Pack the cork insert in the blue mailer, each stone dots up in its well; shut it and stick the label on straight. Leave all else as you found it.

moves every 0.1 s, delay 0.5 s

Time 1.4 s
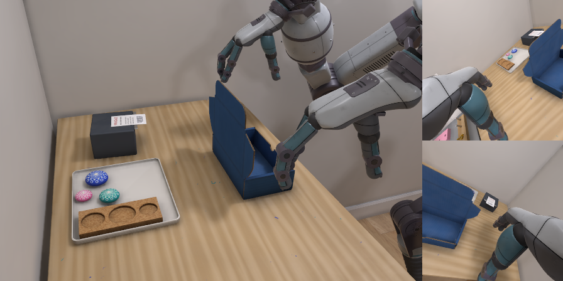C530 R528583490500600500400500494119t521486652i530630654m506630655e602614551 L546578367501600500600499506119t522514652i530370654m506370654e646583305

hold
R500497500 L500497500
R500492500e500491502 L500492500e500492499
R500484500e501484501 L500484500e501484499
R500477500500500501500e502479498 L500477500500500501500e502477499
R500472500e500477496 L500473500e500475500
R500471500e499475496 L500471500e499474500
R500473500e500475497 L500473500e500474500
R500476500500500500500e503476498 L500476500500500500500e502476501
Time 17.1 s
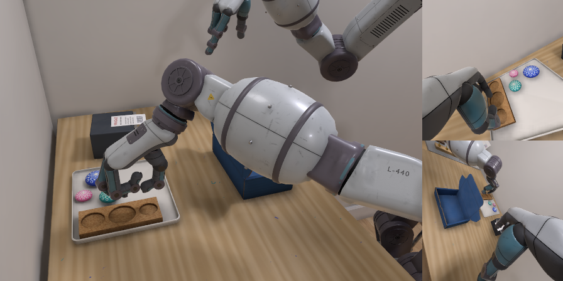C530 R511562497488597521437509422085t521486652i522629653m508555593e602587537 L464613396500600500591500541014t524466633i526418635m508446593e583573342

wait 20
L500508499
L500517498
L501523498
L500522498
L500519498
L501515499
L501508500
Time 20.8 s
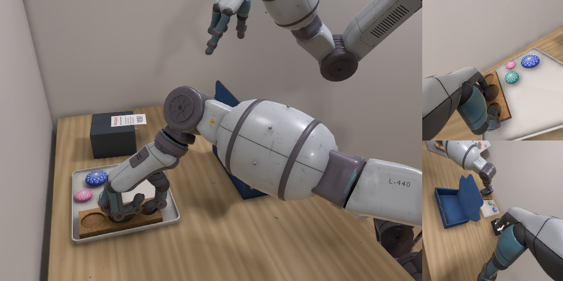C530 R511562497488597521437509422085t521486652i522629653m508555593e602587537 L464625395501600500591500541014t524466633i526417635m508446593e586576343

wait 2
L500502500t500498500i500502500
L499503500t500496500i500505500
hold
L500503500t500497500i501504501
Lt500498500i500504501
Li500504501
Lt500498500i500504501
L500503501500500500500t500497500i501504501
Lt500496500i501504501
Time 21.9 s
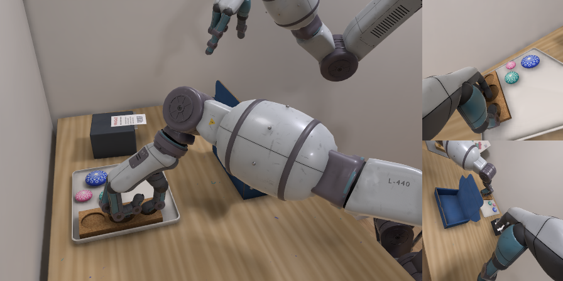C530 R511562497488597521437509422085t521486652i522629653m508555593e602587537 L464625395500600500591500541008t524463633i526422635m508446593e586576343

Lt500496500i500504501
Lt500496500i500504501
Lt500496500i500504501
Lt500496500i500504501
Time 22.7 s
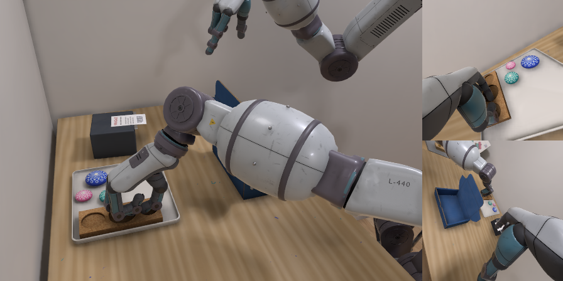C530 R511562497488597521437509422085t521486652i522629653m508555593e602587537 L464625395500600500591500541000t524456634i528432635m508446593e586576343

L501478499t501493498m500500496e496493493
L505469497500502500500t501493497i501507497m500500496e499489486
L514470493500506500500t501492496i501508496m500500496
L531478484500515500500t501491496m500500496
L546487475500522499500i502509495m500500496
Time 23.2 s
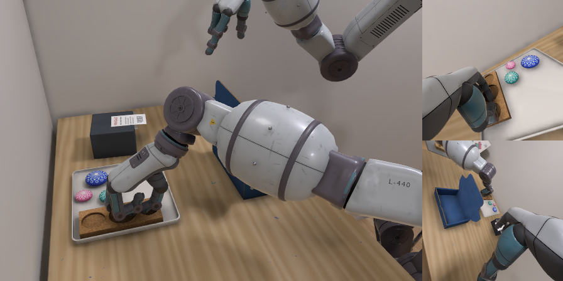C530 R511562497488597521437509422085t521486652i522629653m508555593e602587537 L464625395500600500591500541000t524456633i528432635m509446589e586576343

L555491469500526499500t501490495
L558491469501528500500t501489495i502510494m500499497e550466430
L559493470501528499500e550456431
L559493470501528499500e548447435
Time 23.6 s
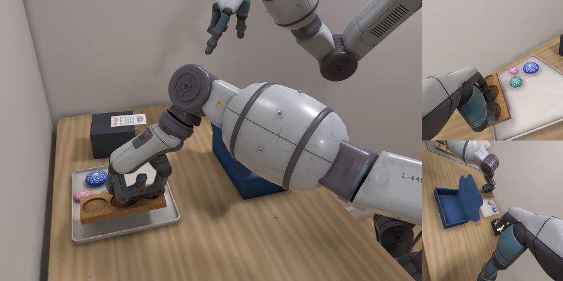C530 R511562498488597520437509422085t521486652i522629653m508555593e603586537 L470613392499600500595501531000t524456634i527432636m509446585e589572333

L559493471501529499500m500499498e546438441
L560494473501529498500e542429447
L561493481501530499500
L563496491501531498500
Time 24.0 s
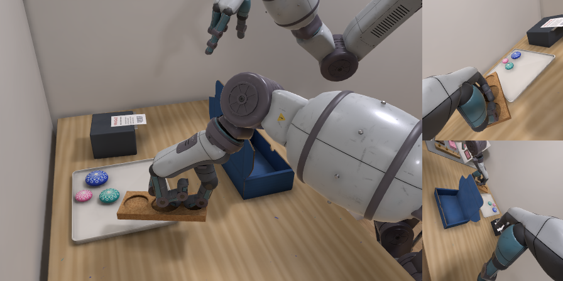C530 R511562497488597520437509422085t521486652i522629653m508555593e602587537 L494609379499600499600501493000t524456634i528432636m509445581e610559305

L564498504501532498500
L562498515501532499500
L559499525501531499500
L551500532501529498500
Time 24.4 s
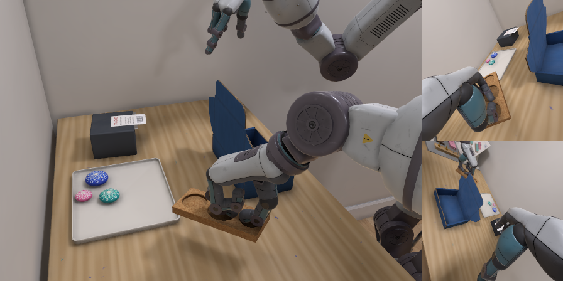C530 R511562497488597520437508422085t521486652i522629653m508555593e602586537 L518606369499600499588501453000t524456634i527432636m509444579e627532283

L526502544501521498500
L500503556501512498500
L481504562500505499500
L473503561t501490495
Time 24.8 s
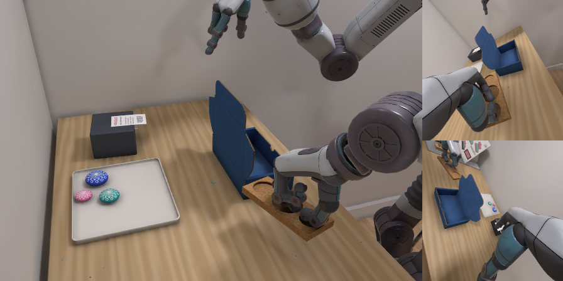C530 R511562497488597521437509422085t521486652i522629653m508555593e603586537 L544605375498600499558500419000t524456634i527432636m509444579e633512276

L472503560
L473503559t501489495i502511494
L474503556
L476502552
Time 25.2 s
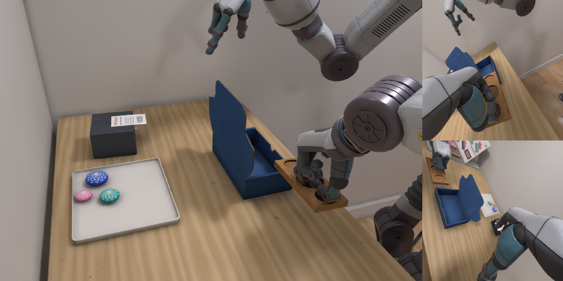C530 R511562497488597521437509423085t521486652i522629653m508555593e603586537 L548606396500600500540500408000t524456634i527432636m509444579e626533284

L481502541
L486502529
L493501515
Lt501492496i502508495
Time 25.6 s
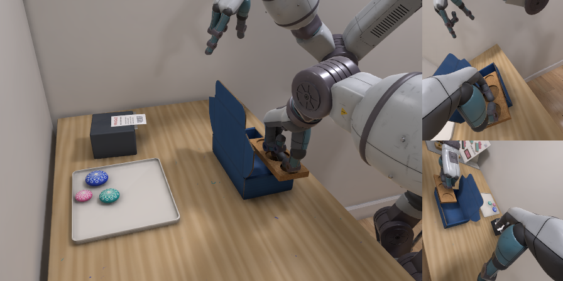C530 R511562497488597521437509423085t521486652i522629653m508555593e602586537 L537607420501600500540500408000t524456634i527433636m509444579e609557304

Lt501494497i501507496m500500499
hold
hold
Li501506496
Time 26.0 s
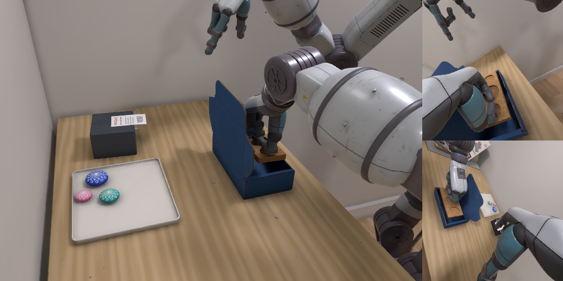C530 R511562497488597521437509423085t521486652i522629653m508555593e602586537 L530608434500600499540499408000t524456634i527433636m509444579e600565316

hold
hold
hold
hold
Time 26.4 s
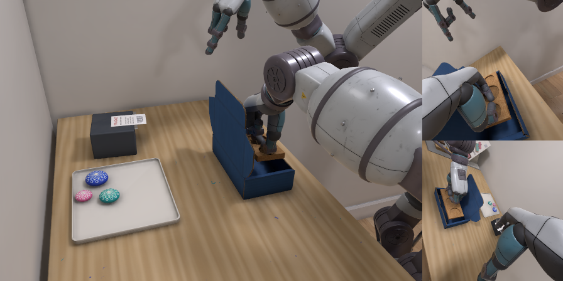C530 R511562497488597521437509422085t521486652i522629653m508555593e603586537 L530608434500600500540500408000t524456634i527433636m509444578e601565315

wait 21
L494512500
L489524500
L490533503
L494533506i502507495m500500501
L498528507i502507496
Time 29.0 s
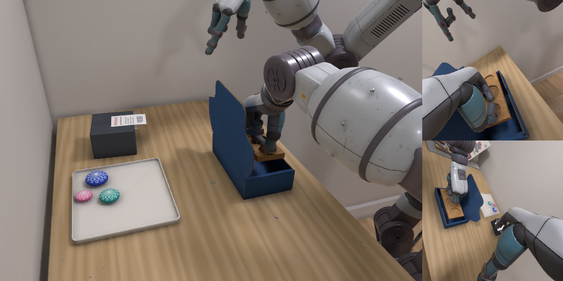C530 R511562497488597521437509422085t521486652i522629653m508555593e603586537 L530608434500600500540500408000t524456634i527433636m509444578e601565315

L499519506t501493497i502507495
L499509503t501492496i501508495
hold
hold
